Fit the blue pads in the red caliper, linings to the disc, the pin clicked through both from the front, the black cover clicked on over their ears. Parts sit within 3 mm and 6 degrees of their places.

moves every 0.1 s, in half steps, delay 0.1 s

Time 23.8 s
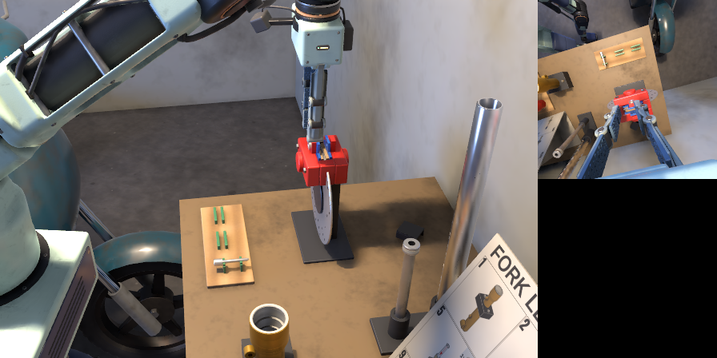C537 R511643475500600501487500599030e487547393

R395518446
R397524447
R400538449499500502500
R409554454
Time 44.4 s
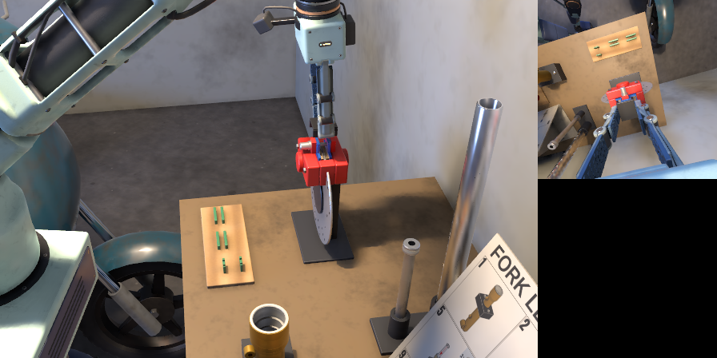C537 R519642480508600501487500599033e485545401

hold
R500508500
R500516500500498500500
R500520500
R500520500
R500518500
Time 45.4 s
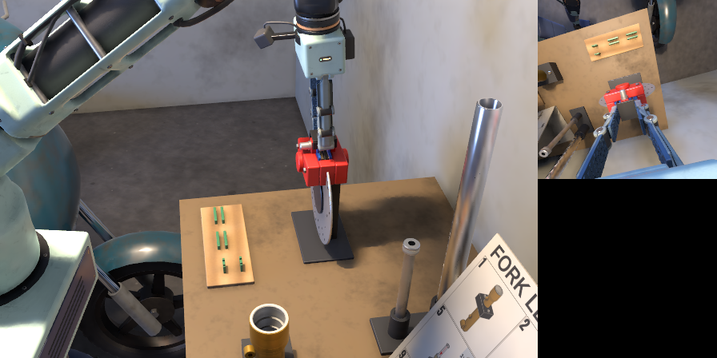C537 R520648480508600501486500599033e487548401

hold
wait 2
R500506500
R500514500
R500516500
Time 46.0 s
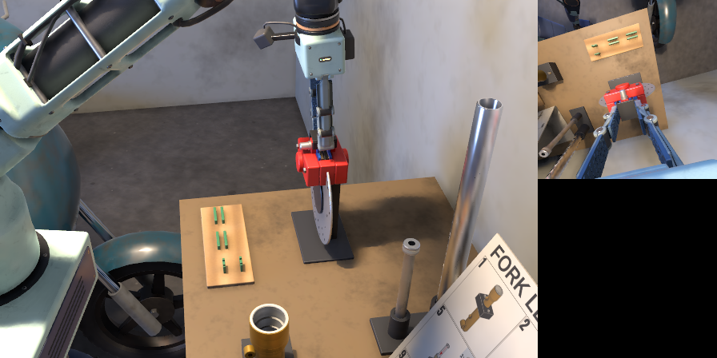C537 R519649480508600501486500599033e487548402

R501514498
R500516500
hold
hold
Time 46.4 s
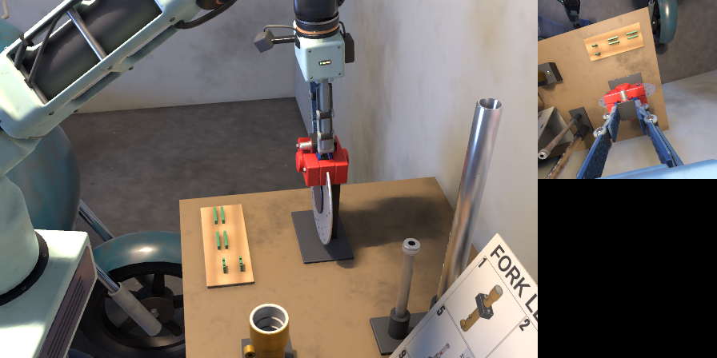C537 R520650480508600501486500599033e487548402

R500510500
R500504500
R500500500
R500496500
hold
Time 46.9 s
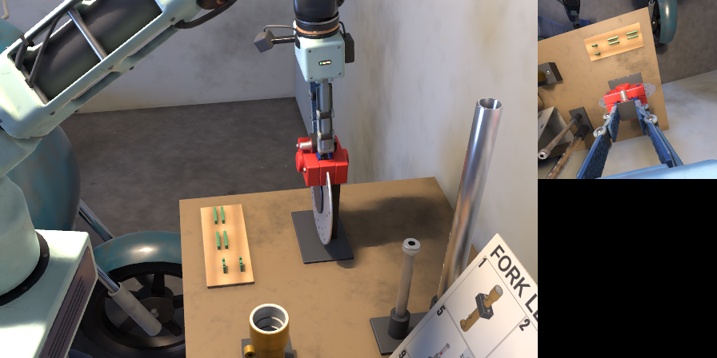C537 R520650480508600501486500599033e487548402

hold
R500498500
R500500500500500500515
R500500500500500500513
hold
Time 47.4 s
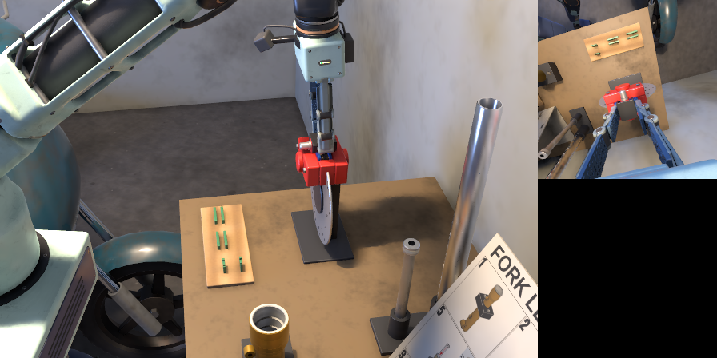C537 R520649480508600501486500599044e487548402

hold
hold
hold
R500488500
R498470499
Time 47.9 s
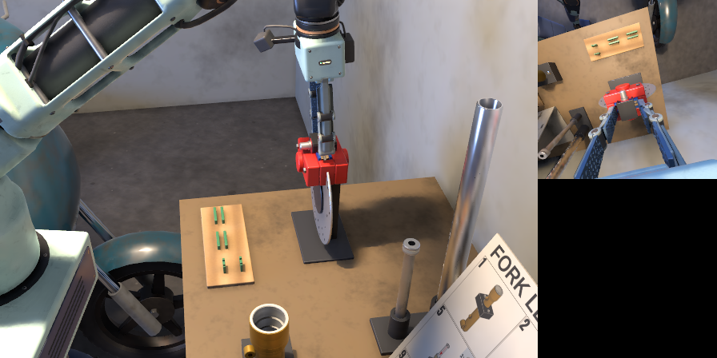C537 R520649480508600501486500599046e487548401

R492444498
R481426497
R457424495
R436434492
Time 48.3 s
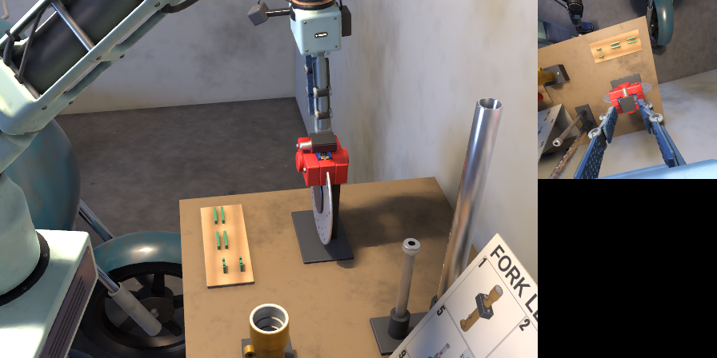C537 R515635480509600501486500599046e481540398

R434448491499500502500
R448460492
R466476495
R479486497
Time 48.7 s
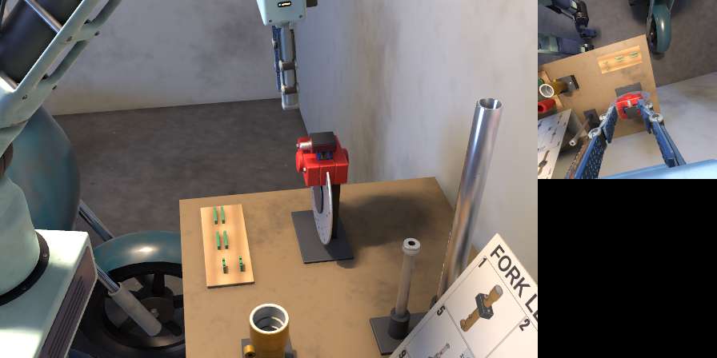C537 R504625478509600501486500599046e474533395

hold
R497498501
R500500500
hold
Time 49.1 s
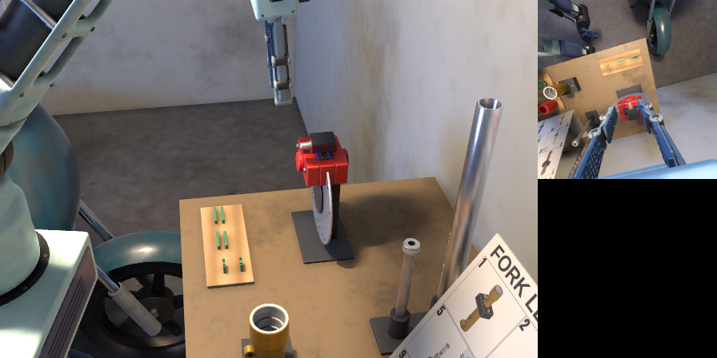C537 R502625478508600501486500599046e473532395

hold
hold
hold
hold
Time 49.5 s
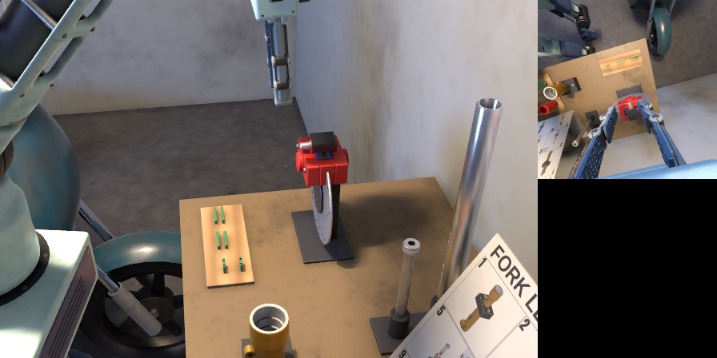C537 R502625478508600501486500599046e473532395

hold
hold
hold
hold
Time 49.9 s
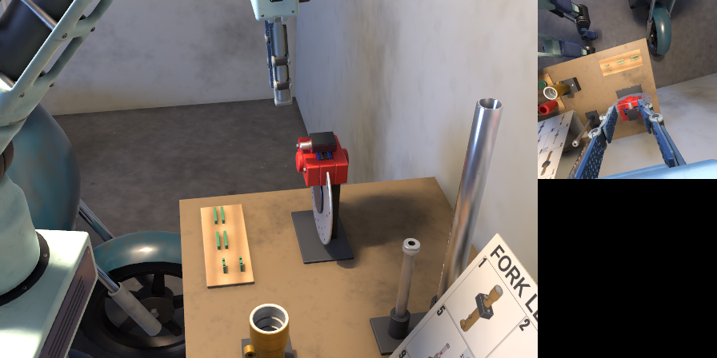C537 R502625478508600501486500599046e473532395

done
